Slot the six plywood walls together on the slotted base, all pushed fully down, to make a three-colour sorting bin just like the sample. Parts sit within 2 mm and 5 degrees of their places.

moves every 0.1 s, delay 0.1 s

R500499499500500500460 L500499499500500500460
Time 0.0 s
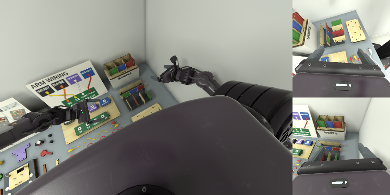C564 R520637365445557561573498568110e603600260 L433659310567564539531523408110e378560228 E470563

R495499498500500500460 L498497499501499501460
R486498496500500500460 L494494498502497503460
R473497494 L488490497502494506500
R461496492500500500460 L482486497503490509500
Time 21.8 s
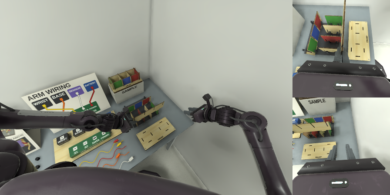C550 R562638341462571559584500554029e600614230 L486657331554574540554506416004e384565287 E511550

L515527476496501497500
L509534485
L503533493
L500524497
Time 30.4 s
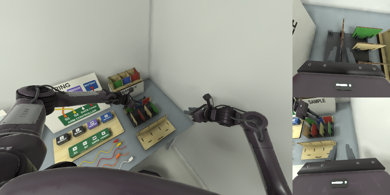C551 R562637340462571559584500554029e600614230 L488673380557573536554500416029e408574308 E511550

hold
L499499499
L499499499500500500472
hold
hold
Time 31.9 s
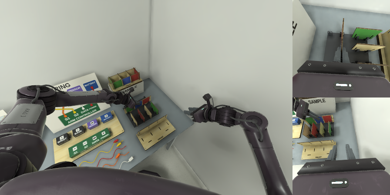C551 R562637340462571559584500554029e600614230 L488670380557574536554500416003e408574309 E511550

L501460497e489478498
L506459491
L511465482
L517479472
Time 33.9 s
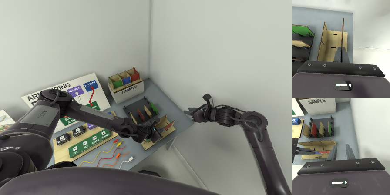C551 R562638341462571559584500554029e600614230 L525668322557573537554500416003e417581311 E511550

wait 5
L499499500
hold
L499499500
hold
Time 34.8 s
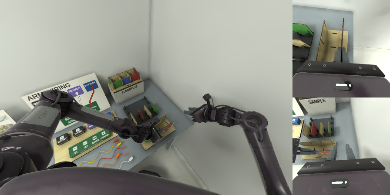C551 R562638341462571559584500554029e600614230 L525670322557573536554500416003e417582311 E511550

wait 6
L499502497
L500505496
L500505497
L499503498
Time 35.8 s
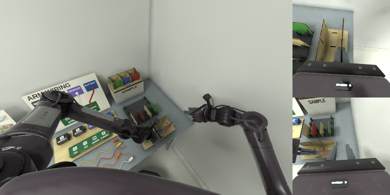C551 R562638341462571559584500554029e600614230 L525671322557573537554500416003e417582310 E511550

L499502499
L499501500
L498501501
hold
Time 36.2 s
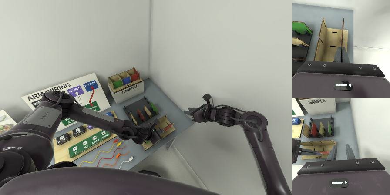C551 R562638341462571559584500554029e600614231 L525672322557573536554500416003e418583310 E511550

L498501502
L498501502
L499501500
L500503499
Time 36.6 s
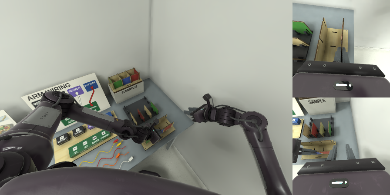C551 R562638341462571559584500554029e600614230 L525672322558573536554499416003e417583310 E511550

L499505499
L499504499
L499502499
L499502499
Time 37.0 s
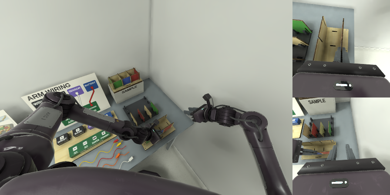C551 R562638341462571559584500554029e600614230 L525674322557573536554500416003e418584310 E511550

hold
hold
L499502499500500500526
hold
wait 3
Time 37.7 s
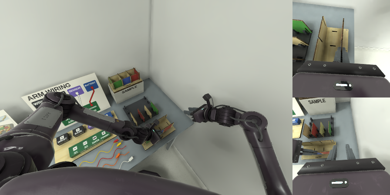C550 R562638341462571559584500554029e600614231 L525674322557573536554500416005e418584310 E511550

hold
hold
hold
hold
hold
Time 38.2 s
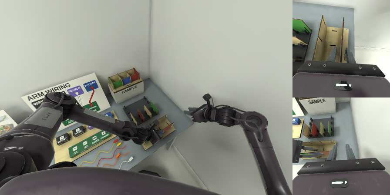C551 R562638341462571559584500554029e600614230 L525674322557573536554500416029e418584310 E511550

R491503502 L499489500
R480508505 L499479500
R468513509 L497471500
R458517513 L492468499
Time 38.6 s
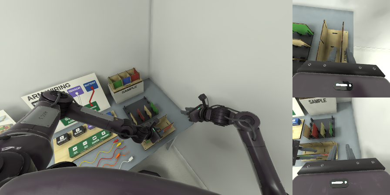C551 R556640343462571559584500554029e598615232 L525669322557573536554500416029e417582310 E511550

R453518514e474512515 L481473500
R453519514e473512515 L470483501
R452519514500500499500e474509516 L461491502501500499500
R452519514e476506517 L456494502
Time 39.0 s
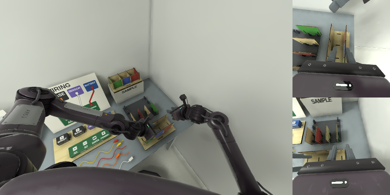C551 R537649349462571559584500554029e588620237 L515658323557573537554500416029e407575308 E511550

R453519514500500500500e477504517 L452495502501501499500
R455520513e478503518 L449495503
R460516512e480502518 L448495503500500499500
R468513510e488498518 L449495502
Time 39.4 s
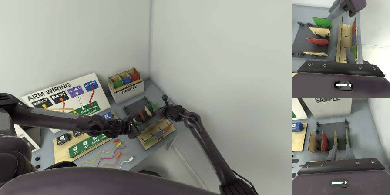C551 R516658356462572558584500554029e579622244 L493656324559572537553500415029e390567294 E511550

R479509506e496496516 L449495502501500499500
R489504503e500496512 L450495502
R496502501500500500500 L450495502501500499500
R499501500 L451495502
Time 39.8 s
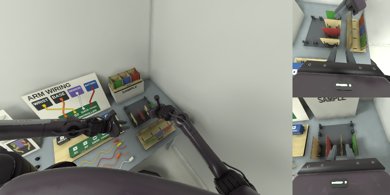C551 R508661359462572559584500554029e576621250 L471654326560571538554500416029e377559274 E511550

R499500499 L456495502500500499500
L464496503
L476498502
L485498501501500500500
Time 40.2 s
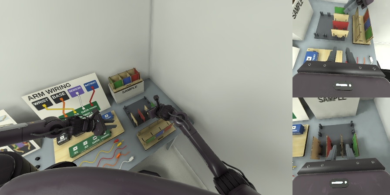C550 R508662359462572558584500554029e576621251 L453653327561570538554499416029e373554258 E511550

hold
L499499499
hold
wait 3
R501499499 L502500498
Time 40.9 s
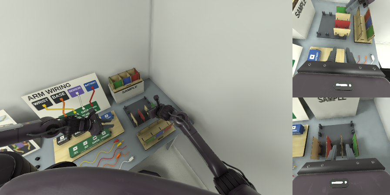C551 R508662359462572558584500554029e576621251 L450652328561569539554500416029e373553255 E511550

hold
hold
hold
R499506503
R496515507
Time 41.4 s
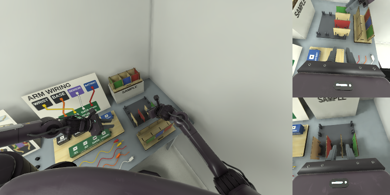C551 R508662359462572558584500554029e576621251 L450652327561569539554500416029e373553256 E511550

R493520510
R493522510e496494516
R495517508e499494515
R499511505
